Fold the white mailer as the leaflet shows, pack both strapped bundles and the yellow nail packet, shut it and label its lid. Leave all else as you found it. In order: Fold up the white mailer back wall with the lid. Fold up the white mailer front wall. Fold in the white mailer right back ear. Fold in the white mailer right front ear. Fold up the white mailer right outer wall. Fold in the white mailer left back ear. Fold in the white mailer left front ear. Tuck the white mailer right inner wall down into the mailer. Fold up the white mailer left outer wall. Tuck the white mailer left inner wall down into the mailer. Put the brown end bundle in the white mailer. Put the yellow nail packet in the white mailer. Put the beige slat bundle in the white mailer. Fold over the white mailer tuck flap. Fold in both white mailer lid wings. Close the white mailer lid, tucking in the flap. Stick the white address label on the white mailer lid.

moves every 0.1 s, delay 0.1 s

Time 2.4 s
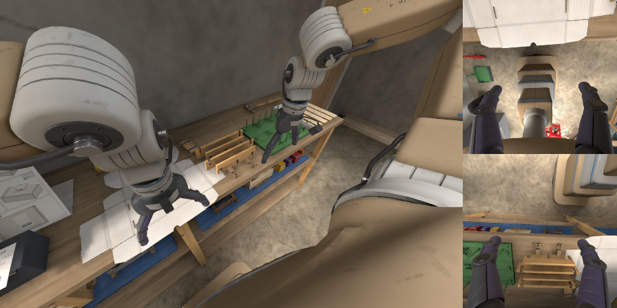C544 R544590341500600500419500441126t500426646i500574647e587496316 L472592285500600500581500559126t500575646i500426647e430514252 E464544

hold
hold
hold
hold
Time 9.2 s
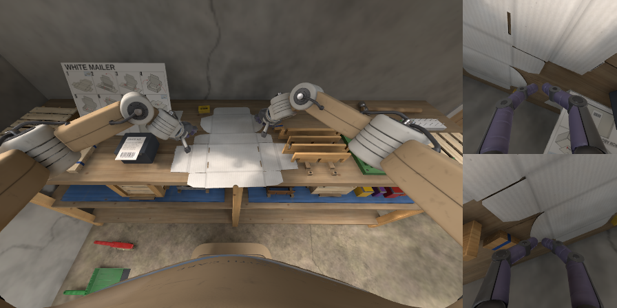C552 R539620384493579561409469529006t500488646i500510647e581561299 L459621366504579562411531466006t500512646i500489647e408563294 E500552

hold
R501498498
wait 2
R501502499 L500502498
R502507499 L501507499500500501500
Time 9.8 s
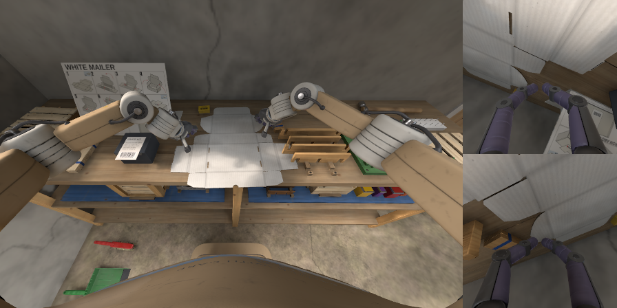C552 R539620384493579561409469529006t500488646i500510647e582561299 L459620366504579562411531466006t500512646i500489647e408563294 E500552

R502514499 L501513500
R502518499 L502517501
R502518500 L501517500
R501515500 L501515499
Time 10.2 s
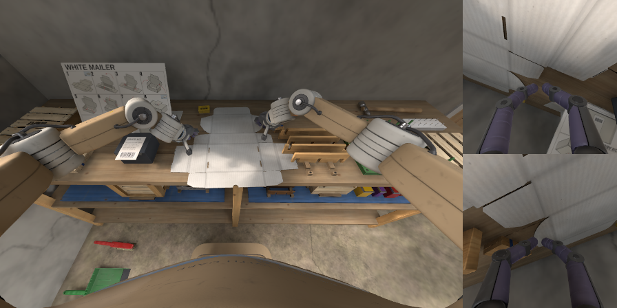C552 R540626385493579561409469529006t500488646i500510647e581563298 L459626366503579561411531466006t500512646i500489647e409565293 E500552

R501511499 L500511499
R501507498 L500508499
R500504498 L500504499
R500503498 L501503498t500501500
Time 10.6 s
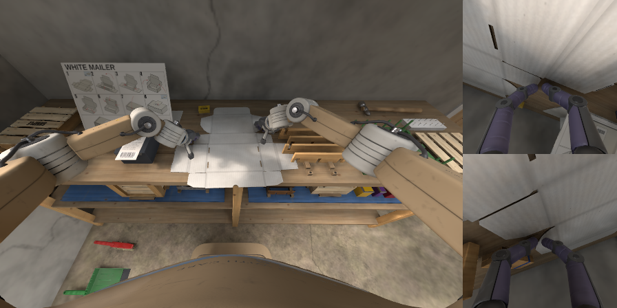C552 R540631385493579561409469529005t500489645i500510647e579565298 L459631367503579562411531466004t500510646i500489647e410567293 E500552

L501503499
Rt500498501
Rt500497502 Lt500503501
Lt500504502
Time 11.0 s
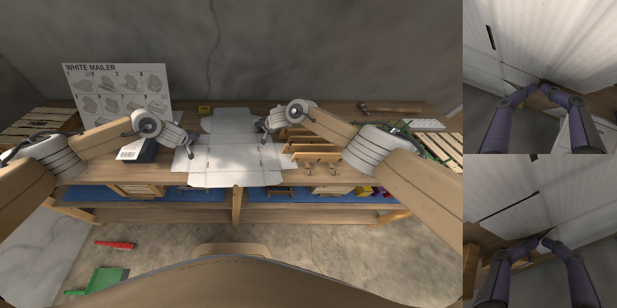C552 R540631386493579562409469529004t500490645i500510647e579565298 L459631367503578562411531466003t500509645i500489647e410567293 E500552

hold
R499502498t500496502 L502502498t500505503
R497502497
R495502496t500495502 L503502497t500505503
R493502495t500495502 L504502496499500500500t500506502
R491502494 L505502494
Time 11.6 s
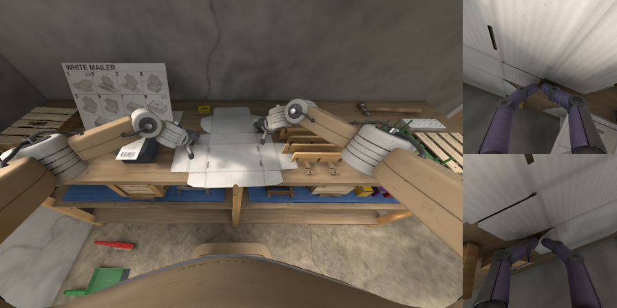C552 R539631385493578562409469529005t500489646i500510647e579565298 L459631367503578562411530466004t500510646i500489647e410567293 E500552

R490503492499500500500t500496502 L506502493
R489503489e495500500 L505502490
R490503485499501500500 L504502487t500505502
R492503478t500495503 L500502482499502500500e493501497
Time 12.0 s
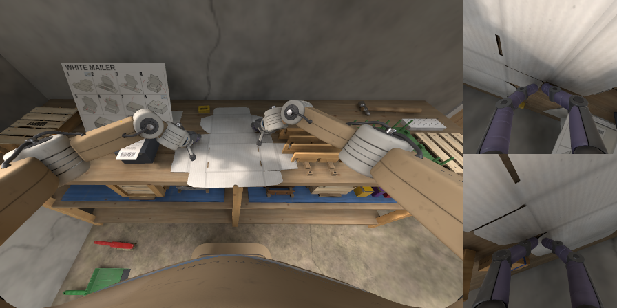C552 R536631383493578562409469529005t500489646i500510647e578566298 L461631365503579562411530465005t500511645i500489647e411568293 E500552

R494503471499502500500 L497502477t500506503e488501495
R495502471 L495502477499502500500
R495502476500501500500t500493502 L495502480t500507503
R497503485t500493502 L496502487499501500500
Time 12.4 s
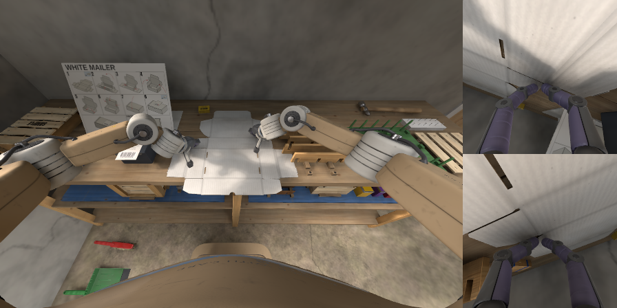C552 R533631374495578562410470531004t500490646i500510647e582568297 L460631357504578562410530468004t500510646i500489647e406568291 E500552

Rt500493502 Lt500508503
Rt500493502
L499502498
Lt500509503 B499501500
Rt500492503 B492506500
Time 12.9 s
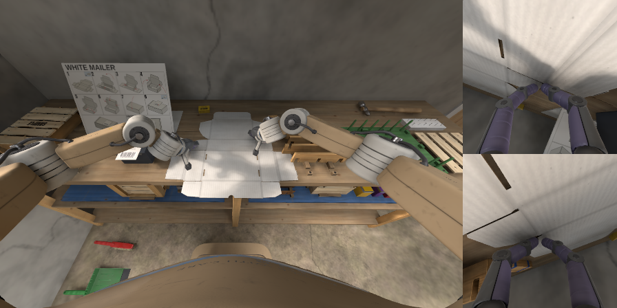C552 R532631372495578562410469531004t500490646i500510647e583570296 L459631355505579562410530468004t500510646i500489647e405569290 E500552

Lt500510503 B482515500
R498502494499500500500 B473522501
Rt500491503 B471524501
Lt500511504 B478518500
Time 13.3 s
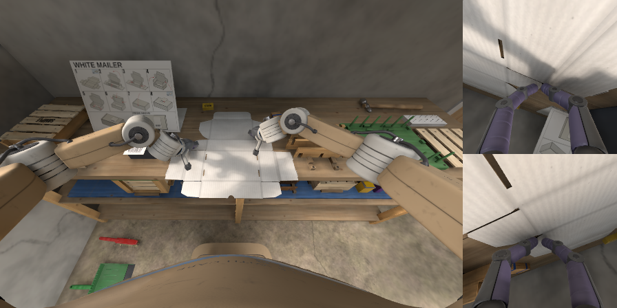C552 R532631371495578562410469532006t500488646i500510647e584570297 L459631355505579562410530468004t500510646i500489647e405569291 E500552

Rt500494502 Lt500510503
Rt500496501
Rt500497501
hold
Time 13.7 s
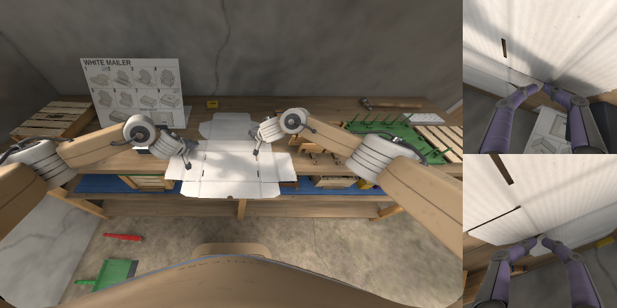C552 R533631372495578562410469532006t500488646i500510647e583570297 L459631356504579561410530468008t500514646i500489647e405569291 E500552

hold
R504491500500501502500t500491503i500503500 L500492499500502499500t500506503
R509483502500502505500t500478502i500515500 L501485497499504498500t500506503
R516477505500503511500t500478500i500517500 L509480487499507497500t500502502
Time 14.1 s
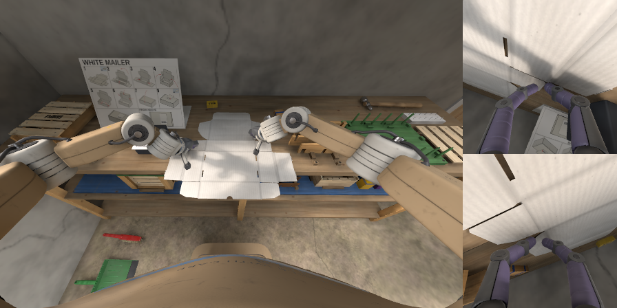C552 R534629372494579562411468533013t500482648i500512647e584570296 L459629355506579561410530469012t500518648i500489647e405568290 E500552

R519476506501503517500t500491498 L518481473498510497500t500494498
R519480506501502520500t500501498 L526485461497512497500t500493498
R514487505500501521500t500505499 L529492455497513497500t500494498
R510492505499500520500 L531497452497513497500t500497499e503498502
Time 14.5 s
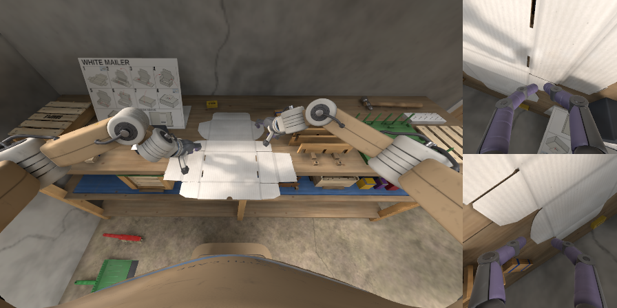C552 R540622374479575562422449536041t500469646i500527647e595569293 L467623344517580557408533481008t500513647i500489647e402567290 E500552

R508494504499499520500 L531500450497513497500e505493506
R508494503500499520500 L531500451496513497500e508489509
R508496502500500519500 L529502454496512497500e511495507
R508497503500500517500 L527505462497511498500
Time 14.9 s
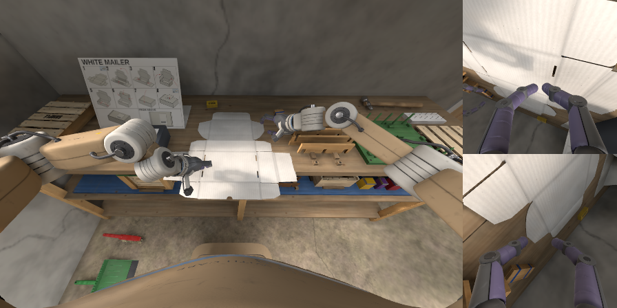C552 R543619376458567561439429536040t500471646i500528647e603572288 L479624324530581550407537497006t500512646i500489647e404565291 E500552

R508500503500500516500 L524509469498510498500
R507502503500500514500 L520513479498508498500
R507504503500501513500 L517516486498506498500
R503507504501500511500 L513515491498504499500e503519491
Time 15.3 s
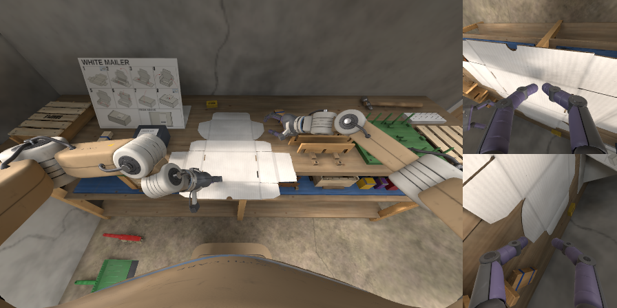C552 R545619378445557561456418537040t500471646i500528647e606575285 L489628313538582543408539507006t500512646i500489647e408568292 E500552

R498510505503499510500 L510512493499504499500
R488509507505497507500 L506506496
R478509507507495503500 Lt500501500
R471506507508495500500 L500499499
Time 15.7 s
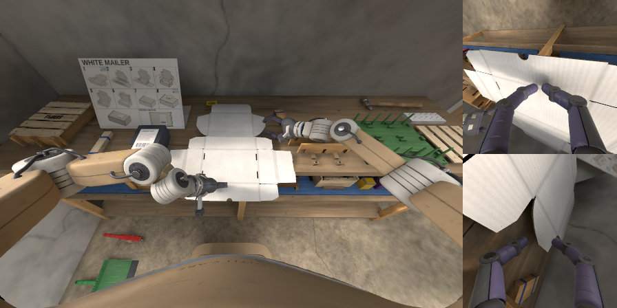C552 R542624382436546562465411530040t500471646i500528647e601578285 L493633311541582540409540510005t500511646i500489647e409574289 E500552

R468503505507495497500 L499499499
R469500504507496496500 L499497500501499499500
R473498503506496497500 L500493502502497499500
R482499501504498498500 L504487508504493499500
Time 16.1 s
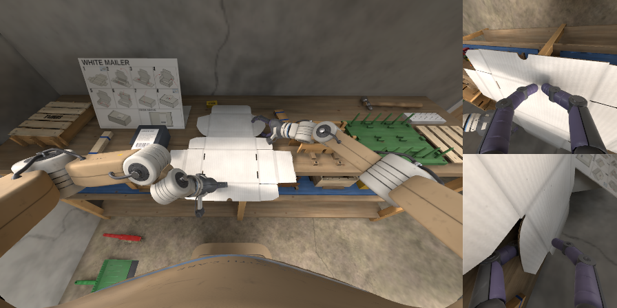C552 R531625384434543562460410520040t500471646i500528647e594579288 L493633312541581541409541510005t500511646i500489647e409575289 E500552

R491498499 L509483515506490498500
L515484523508488497500
R500498498500500500500 L521488528509488497500
L525492533509488497500
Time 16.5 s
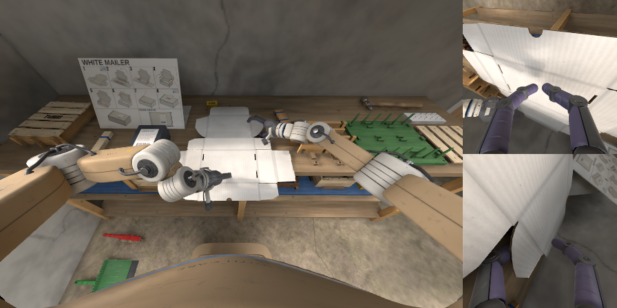C552 R527625384434542562459410517040t500471646i500528647e590579289 L498627321536575555410544500006t500512646i500489647e418574292 E500552

L526496534509488496500e526498505
L523500529509489496500e521494507
L518504522509490496500e518491507
L510509513507492496500
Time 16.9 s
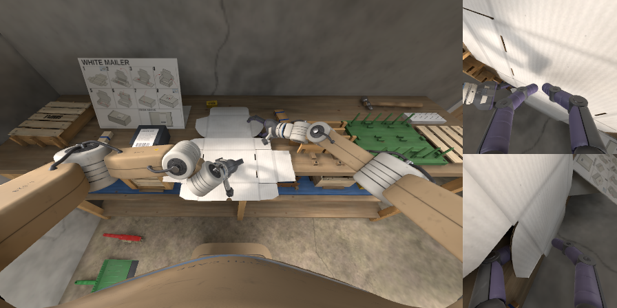C552 R527625384434542562459410517040t500471646i500528647e590579289 L507626333531568567413548492006t500512646i500489647e426574293 E500552

L505513507506494496500
L501511502504497496500
L499508500503498497500
L499506499
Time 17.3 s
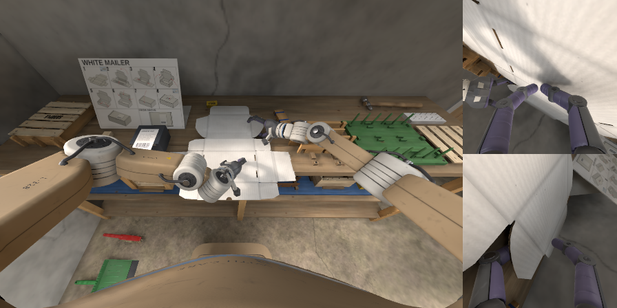C552 R527626384434542562459410517041t500471646i500528647e590579289 L509631336528561574416553489002t500508644i500489647e430571296 E500552

Lt500505503
Lt500507503
Rt500502500 Lt500508504
Rt500501500i500495500 Lt500510504
R499496498502498499500 Lt500511504
